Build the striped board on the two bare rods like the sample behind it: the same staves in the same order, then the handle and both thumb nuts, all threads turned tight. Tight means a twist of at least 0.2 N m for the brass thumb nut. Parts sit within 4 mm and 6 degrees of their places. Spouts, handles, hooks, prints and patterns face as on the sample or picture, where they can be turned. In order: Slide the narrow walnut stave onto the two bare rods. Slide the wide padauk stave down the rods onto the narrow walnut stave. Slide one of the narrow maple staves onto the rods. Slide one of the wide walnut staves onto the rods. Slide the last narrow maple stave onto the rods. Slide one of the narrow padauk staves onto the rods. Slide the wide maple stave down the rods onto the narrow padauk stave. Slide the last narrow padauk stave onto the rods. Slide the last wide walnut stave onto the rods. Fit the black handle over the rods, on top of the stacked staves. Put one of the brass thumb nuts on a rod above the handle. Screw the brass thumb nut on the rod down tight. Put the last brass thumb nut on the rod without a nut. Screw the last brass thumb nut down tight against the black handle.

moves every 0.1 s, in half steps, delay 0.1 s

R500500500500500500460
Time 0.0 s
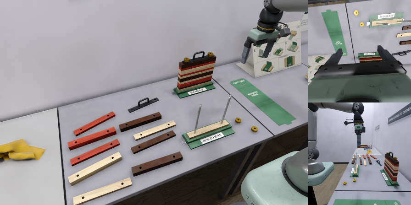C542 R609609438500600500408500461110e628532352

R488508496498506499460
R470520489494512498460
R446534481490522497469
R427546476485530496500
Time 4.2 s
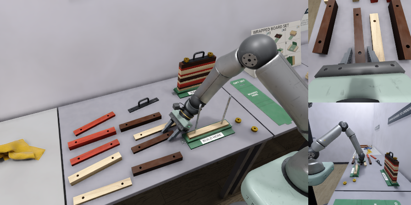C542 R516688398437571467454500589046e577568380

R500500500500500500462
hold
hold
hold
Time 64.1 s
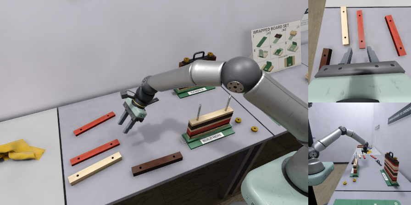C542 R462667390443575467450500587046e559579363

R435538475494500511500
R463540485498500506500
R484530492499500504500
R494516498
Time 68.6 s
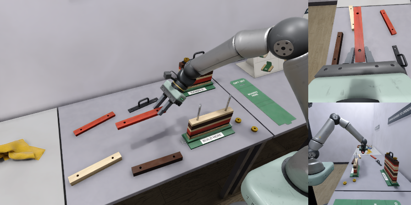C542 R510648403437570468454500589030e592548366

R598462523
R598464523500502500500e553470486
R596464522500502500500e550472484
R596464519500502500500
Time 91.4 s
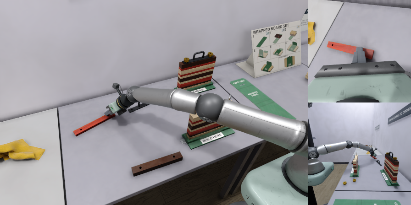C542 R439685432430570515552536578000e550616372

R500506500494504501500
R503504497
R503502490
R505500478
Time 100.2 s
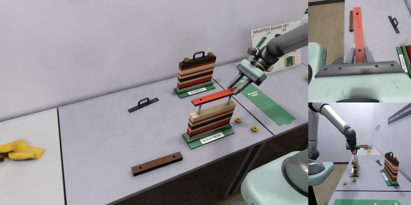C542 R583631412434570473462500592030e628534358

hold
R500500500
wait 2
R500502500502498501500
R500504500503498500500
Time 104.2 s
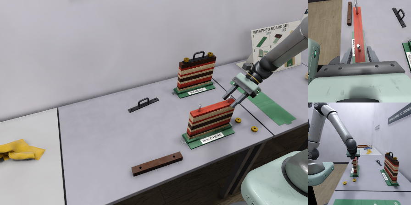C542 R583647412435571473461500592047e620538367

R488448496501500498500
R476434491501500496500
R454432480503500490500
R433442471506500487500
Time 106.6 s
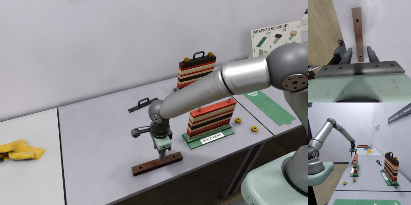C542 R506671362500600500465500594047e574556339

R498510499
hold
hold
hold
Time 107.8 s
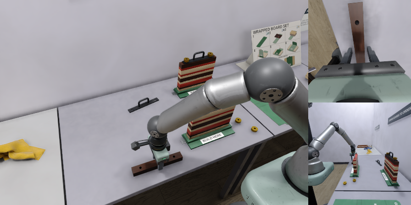C542 R506687361500600500465500594047e566564340

R500500500
hold
R500500500500502500460
R500500500500502500460
R500500500500500500471
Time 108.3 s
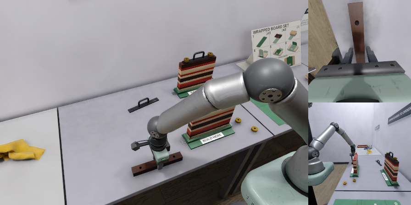C542 R506687361500600500466500594029e566564340

hold
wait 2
R500484500
R502466501
R507440504
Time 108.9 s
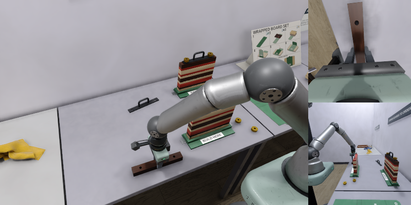C542 R506684361499600500465500594029e568562340

R516424508
R530414514
R545414521500498497500
R560422528
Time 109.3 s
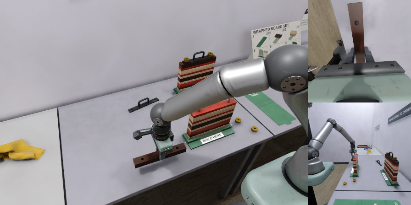C542 R511668364499600500465500594029e579551340

R569430533500498500500
R573434534
R573434537
R573436537
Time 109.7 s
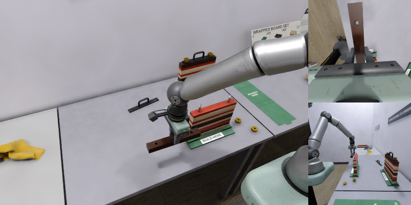C542 R526652371499600500464500593029e596540341

R572436538
R572438541498498499500
R573440544
R570442550500498500500
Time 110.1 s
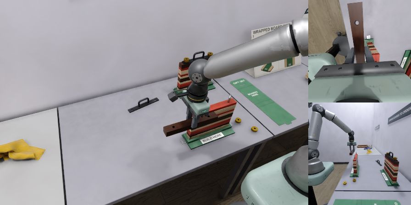C542 R540640379500600500463500593029e609535342

R569446554
R567450560
R565456566501498498500
R558470568
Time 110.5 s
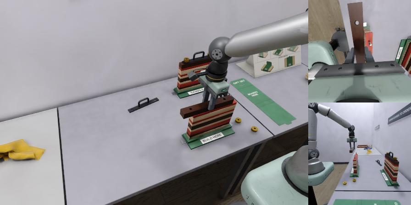C542 R557627392499600500462500593029e625532343

R547490562
R532516547500500500500
R517536527
R508534512
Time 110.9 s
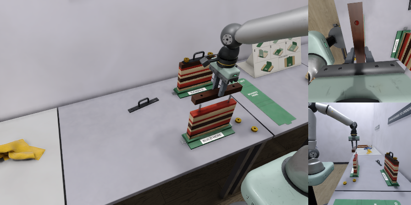C542 R566627404499600500462500592029e624532345

R502520504
hold
hold
R500500500
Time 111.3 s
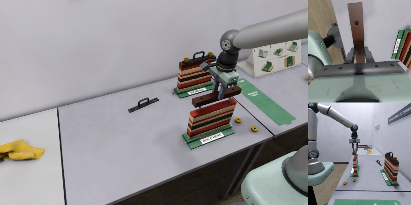C542 R567631405500600500462500592029e622532346

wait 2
R501502498
R500504497503498500500
R498506499504498498500
R500508500504500498500
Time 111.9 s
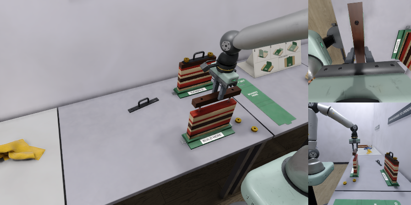C542 R567631405500600501461499592029e622532346

R500510500504500498500
R500510497504500498500
R500510497503500500500
R501510498
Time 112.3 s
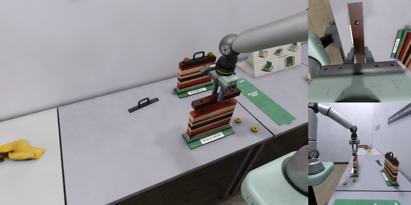C542 R567634405501600504461497592029e622532345

R501510498
R500510500
R500510500
R500510500
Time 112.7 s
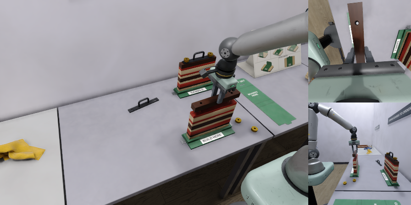C542 R567636405501600504461496592029e621532346

hold
hold
hold
R500514500496500499500
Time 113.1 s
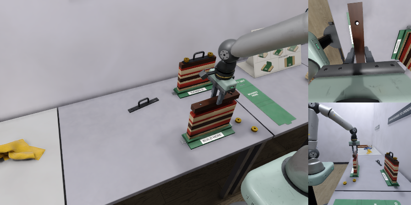C542 R567637405501600504461496592029e620533346

R500528503492500501500
R500526503493500502500
R502516501
R502508501499500502500
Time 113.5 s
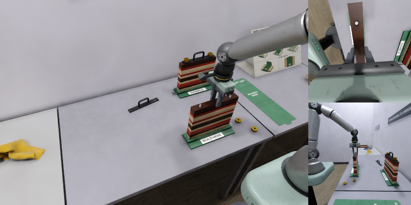C542 R567642405500600500461500592029e617534348

hold
hold
R500500500500500500517
hold
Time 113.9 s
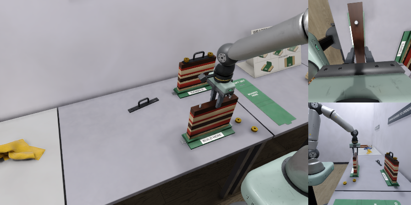C542 R567643405500600500461500592029e616534348

hold
hold
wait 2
R500486500
R497466500500500503500
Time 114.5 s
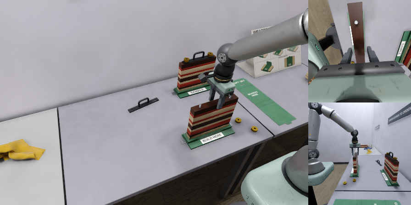C542 R567643405500600500461500592046e616534348

R488448505499500504500
R476442514498498506500
R457466527495498509500
R440496536493496515500
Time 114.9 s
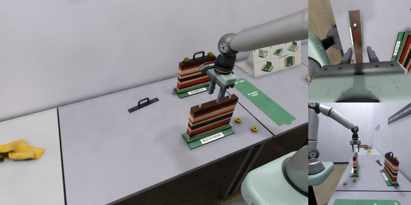C542 R563631408496600499460500592046e618533348

R424524546492496519500
R417538551491496521500
R412544554489494522500e422542558
R409544555490494525500
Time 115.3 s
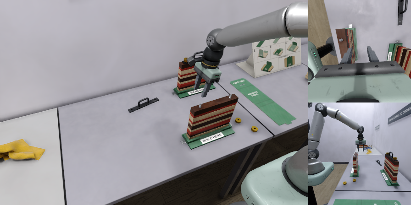C542 R549636416484598492458500591046e607538356

R409542555490494525500
R412540554489496522500
R410540553489496522500
R410540553488496524500
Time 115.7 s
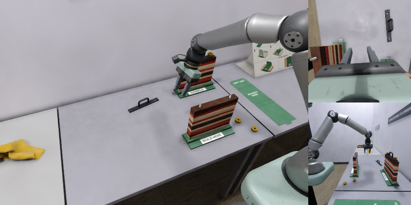C542 R526646429467593482454501589046e590553375

R410540556488494524500
R410540556488494524500
R410538553488496524500
R412538554488496524500
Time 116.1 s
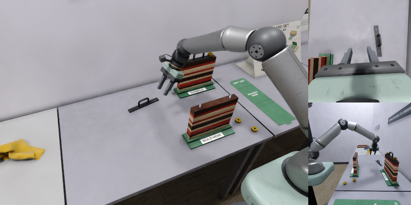C542 R506654441453583472449501586046e582573392

R414540551489496522500
R421544549489496520500
R444546534491498514500
R468550520495500509500
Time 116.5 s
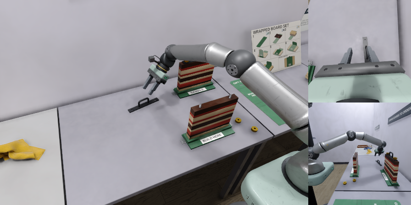C542 R489663452443573463446501584046e577602405

R484534507
R493520505
R499506502
hold
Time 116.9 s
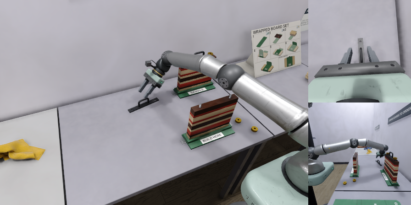C542 R486670453441571462446500584046e576609407

hold
R500518503
R500538503500498500500
R500550503
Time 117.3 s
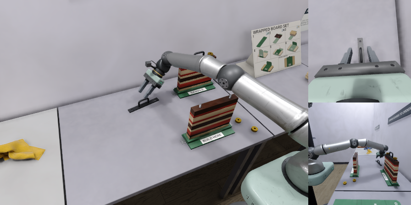C542 R486673453441571462446500584046e576613407

R499546502
R499536502
R499526502
R500512500
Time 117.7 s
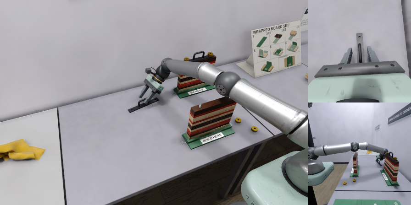C542 R486681454441571461445500584046e576620408

hold
hold
hold
R500500500500500500460
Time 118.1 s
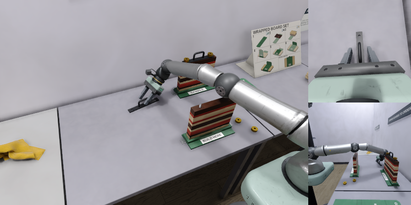C542 R486682454441571462445500584046e576620408

R500500500500500500460
R500500500500500500460
R500500500500500500487
hold
